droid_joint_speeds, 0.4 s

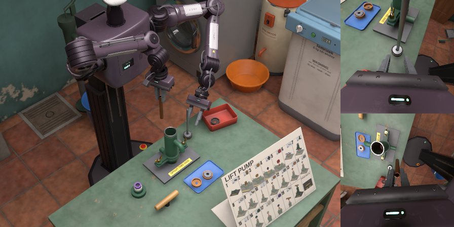R joints 141 24 -110 124 -65 39 -92, 345 -51 318, 0 -1 -100, -97 -23 0, 15. L joints 76 71 -117 120 -20 5 -129, 379 119 60, 16 -70 -70, -97 -23 0, 38. Torso joints 752. Base. Camera 1274 -976 1547, -48 51 -71, 74 67 -3

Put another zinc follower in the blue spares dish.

[0.00, 0.00, 0.00, 0.00, 0.00, 0.00, -0.01, 1.00, -0.02, -0.10, 0.02, -0.03, 0.02, -0.04, 0.05, 0.65, 0.000, 0.000, 0.000, 0.000]
